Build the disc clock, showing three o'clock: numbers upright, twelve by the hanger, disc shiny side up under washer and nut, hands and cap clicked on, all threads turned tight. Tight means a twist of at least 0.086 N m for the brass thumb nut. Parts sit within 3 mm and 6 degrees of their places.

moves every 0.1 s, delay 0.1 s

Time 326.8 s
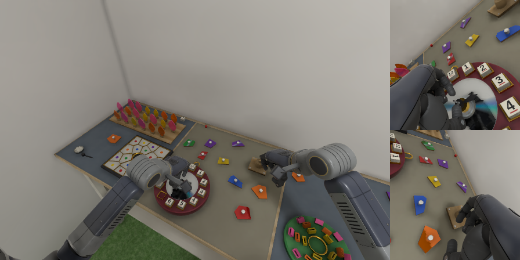C542 R560632338500600500471500596018t516524606i517570608m506543574r490540566l479539560e595617254 L485645344503600506454507412008t518470606i518437608m507456573r490460565l479461559e415629269

L498510498
L498510498
L497508498
L497506499
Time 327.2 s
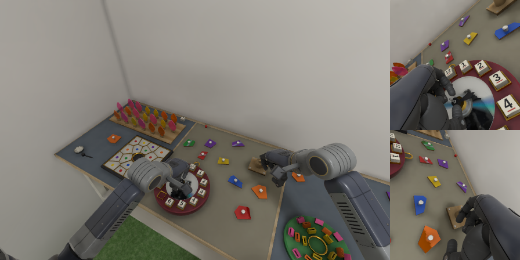C542 R560632338500600500471500596018t516524606i517570608m506543574r490540566l479539560e595617254 L485648344503600506454507412008t518470606i518437608m507456574r490460566l479461560e416630267

hold
hold
Lt500496500i500504500
Lt500495500i500505500
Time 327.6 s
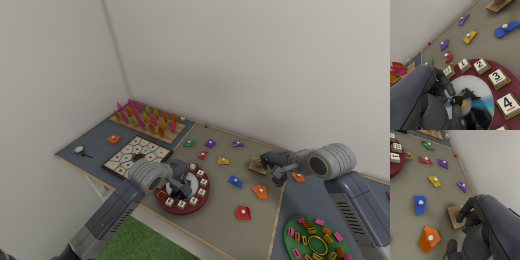C542 R560632338500600500471500596018t516524606i517570608m506543574r490540566l479539560e595617254 L485649344503600506454507412008t518470606i518437608m507456574r490460566l479461560e416630266

Lt500497500
Lt500501500i500501500
L498502499t501497498i501503498m500500499r500500499l500500499
Lt501492496i502507496m500500497r500500497l500500497
Lt501489495i502509495l501500497
Lm500500497r500500497
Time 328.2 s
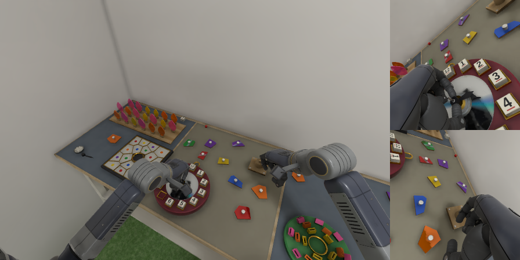C542 R560632338500600500471500596018t516524606i517570608m506543574r490540566l479539560e595617254 L485649344503600506454507412003t518468606i519442607m507456573r490460565l479461558e416630266

Lt501489495i501509495m500500497r500500497l501499497
Lm500500497
Lm500500497r500500497
L497500499m500500497r500500497l500500498
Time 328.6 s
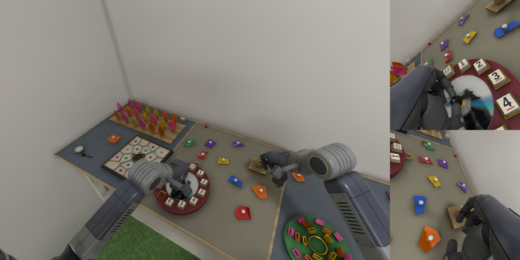C542 R560632338500600500471500596018t516524606i517570608m506543574r490540566l479539560e595617254 L485649344503600506454507412002t518466606i518442607m507456569r491460561l479460555e416630266

hold
Li502510495m500500497r499499497l500500498
L498500499
hold
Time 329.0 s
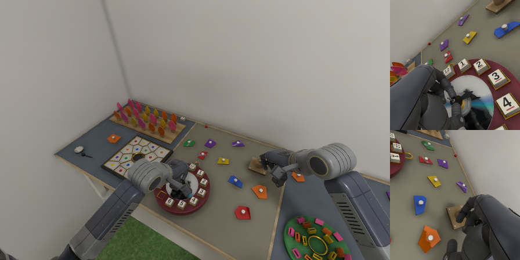C542 R560632338500600500471500596018t516524606i517570608m506543574r490540566l479539560e595617254 L485648343503600506454507412002t518466606i518442607m507456566r490460558l479460553e416630266

Lm500499498r500499499l500499499
Lt500492496i501507496m500499499
L497500499t500497499i500503499
Lt500501500i500499500m500501501r500501500l500501501
Lt500502500i500498500
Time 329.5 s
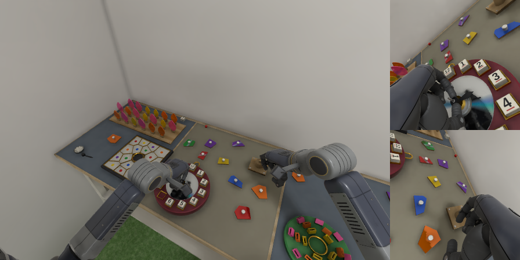C542 R560632338500600500471500596018t516524606i517570608m506543574r490540566l479539560e595617254 L485648344503600506454507412004t518467607i518442608m507455563r490458556l478459551e416630266

Lt500503500i500497499
L498502499t500504499i500496499
hold
Lt500501499i500497500m500500502r500500502l501500501
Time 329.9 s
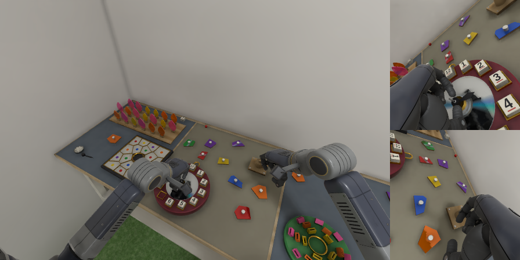C542 R560632338500600500471500596018t516524606i517570608m506543574r490540566l479539560e595617254 L485648344503600506454507412009t518471607i518438607m507456564r490460557l478460552e416630267

Lt500499500m500500506r500499504l501501504
Lm500501507r500500505l500501503
Lm500500506l500499504
Li499500500m500500504l500500503
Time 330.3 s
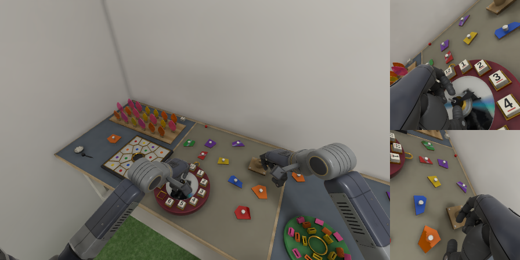C542 R560632338500600500471500596018t516524606i517570608m506543574r490540566l479539560e595617254 L485648344503600506454507412010t518471606i518436607m507457570r490459561l478461555e416630267

Lm500500503r500500502l501500504
Lr500500502
Lr500500502
L497501499r500500502
L497497499r500500502
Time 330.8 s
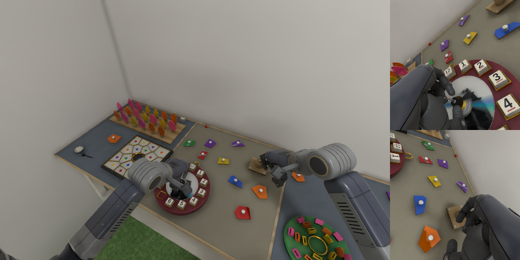C542 R560632338500600500471500596018t516524606i517570608m506543574r490540566l479539560e595617254 L485648344503600506454507412009t518471606i518436607m507457574r490460564l479461560e416630267

L495492499
L486490503
L474489508500499501500t499503500i499497500
L459493514501498502500
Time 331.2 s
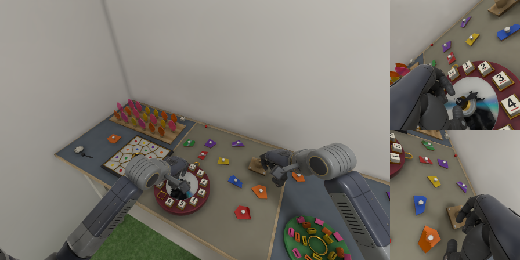C542 R560632338500600500471500596018t516524606i517570608m506543574r490540566l479539560e595617254 L483645344503600506454507412009t518471606i518436607m507457574r490460566l479461560e415629268

L446500518501498503500e484491503
L439504521501498503500i500499500e481490501
L436506522501498503500e483490501
L436506522501497503500e484490502
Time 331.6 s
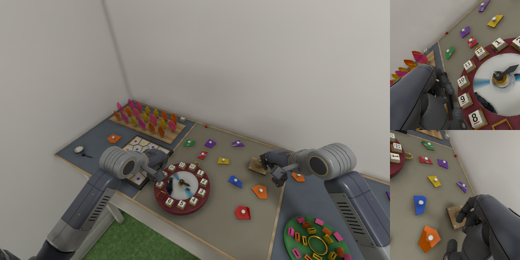C542 R560632338500600500471500596018t516524606i517570608m506543574r490540566l479539560e595617254 L462643352499600508456507410014t517474606i517433608m507457574r490460566l479461560e408627266

L437506523501497503500e484489505
L437506523502498503500e485488507
L436506523502498503500e485486508
L436505523501497503500e485485510
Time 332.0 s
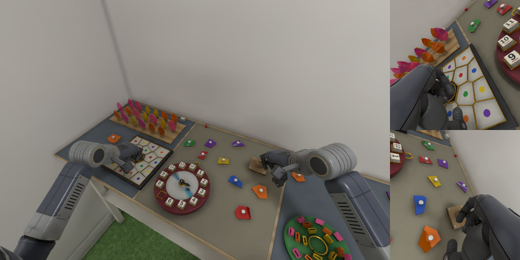C542 R560632338500600500471500596018t516524606i517570608m506543574r490540566l479539560e595617254 L435645362495599510459507409014t517474606i517432608m507457574r490460566l479461560e400622264

L436505523501497503500e487484512
L437506523502497504500e488484513
L437507523502497504500e489483515
L437507523501498503500e490482518
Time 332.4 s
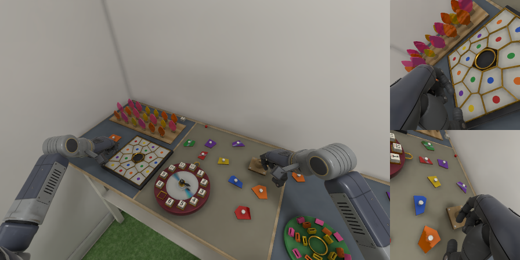C542 R560632338500600500471500596018t516524606i517570608m506543574r490540566l479539560e595617254 L407646373489599511463507407014t517474606i517432608m507457574r490460566l479461560e394615268

L437506523501498503500e492480521
L442508521501497503500e495482521
L451509518501497503500e498484519
L466509512
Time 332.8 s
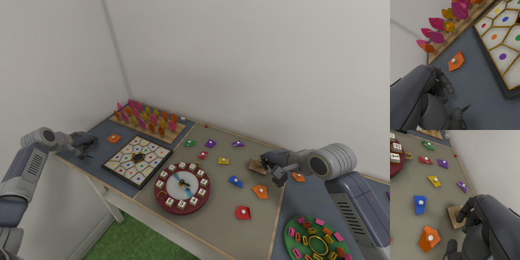C542 R560632338500600500471500596018t516524606i517570608m506543574r490540566l479539560e596617254 L381648382485598513466507406014t517474606i517432608m507457574r490460566l479461560e390606278

L480507507
L490506503500500501500
L494503501
hold
